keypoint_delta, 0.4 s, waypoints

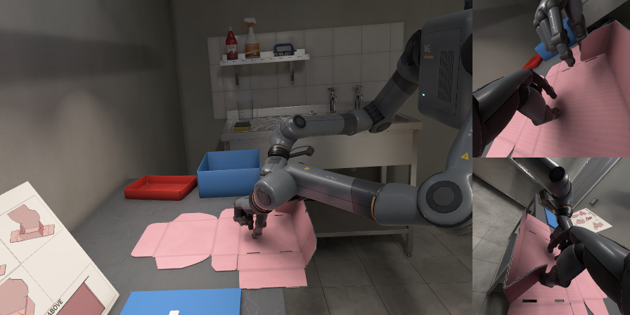R 85 400 1024, -12 95 -28, -36 -30 -88, 36, tips 16 11 123, 27 81 125, 6 44 75, -13 40 67. L 9 445 945, -12 96 23, 44 26 -86, 9, tips 17 -28 123, 25 -65 125, 6 -43 75, -13 -41 67. Base. Camera 469, -2 25 97, 100 7 0

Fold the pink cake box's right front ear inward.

R491488512502502504492496492t501492500i501508500m500500501r500500501 L499501499517507472489492525t499530500i501490500m500500500r500500500 B500500500
